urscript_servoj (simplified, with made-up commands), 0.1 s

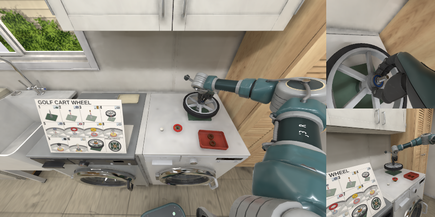R joints 101 58 -117 87 -123 78 -77, 598 -425 971, 1 -3 -100, 40 -91 3, 29, tips 15 24 124, 24 67 125, 6 67 125, -10 43 56, -22 42 51. Torso joints 729. Base. Camera 132 -26 1453, 68 -19 -71, -27 -96 0
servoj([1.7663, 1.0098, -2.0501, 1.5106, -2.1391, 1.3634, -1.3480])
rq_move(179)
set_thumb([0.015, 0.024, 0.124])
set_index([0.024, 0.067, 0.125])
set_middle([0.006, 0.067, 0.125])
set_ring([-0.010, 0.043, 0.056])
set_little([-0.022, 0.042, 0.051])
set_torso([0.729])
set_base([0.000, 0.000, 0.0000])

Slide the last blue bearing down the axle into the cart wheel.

servoj([1.7648, 1.0109, -2.0511, 1.5106, -2.1401, 1.3616, -1.3481])
rq_move(219)
set_thumb([0.015, 0.033, 0.123])
set_index([0.023, 0.063, 0.124])
set_middle([0.006, 0.064, 0.124])
set_little([-0.021, 0.041, 0.052])
set_base([0.000, 0.000, -0.0002])
